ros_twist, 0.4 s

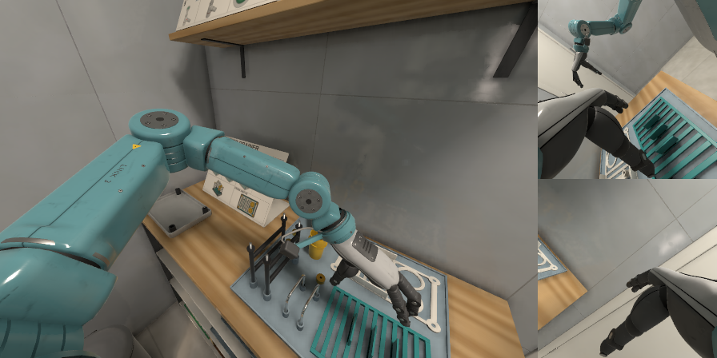R 522 -375 232, 32 -11 -94, 95 2 32, 96, tips 15 -12 123, 24 105 124, 6 106 125. L 439 2 157, 10 -15 -98, 4 99 -14, 96, tips 15 12 123, 24 -105 124, 6 -106 125. Base. Head 34 29. Camera 186 50 509, 73 48 -49, 55 -83 0

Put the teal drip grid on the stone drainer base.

right_twist: {linear: {x: 0.000, y: 0.000, z: 0.000}, angular: {x: 0.00, y: 0.00, z: 0.00}}
right_gripper: {position: 0.096}
right_thumb: {thumb_x: 0.000, thumb_y: 0.000, thumb_z: 0.000}
right_index: {index_x: 0.000, index_y: 0.000, index_z: 0.000}
right_middle: {middle_x: 0.000, middle_y: 0.000, middle_z: 0.000}
left_twist: {linear: {x: -0.005, y: -0.098, z: -0.151}, angular: {x: 0.03, y: 0.54, z: -0.01}}
left_gripper: {position: 0.096}
left_thumb: {thumb_x: 0.000, thumb_y: 0.000, thumb_z: 0.000}
left_index: {index_x: 0.000, index_y: 0.000, index_z: 0.000}
left_middle: {middle_x: 0.000, middle_y: 0.000, middle_z: 0.000}
cmd_vel: {linear: {x: 0.000, y: 0.000}, angular: {z: 0.000}}
head: {pan: 0.00, tilt: 0.00}
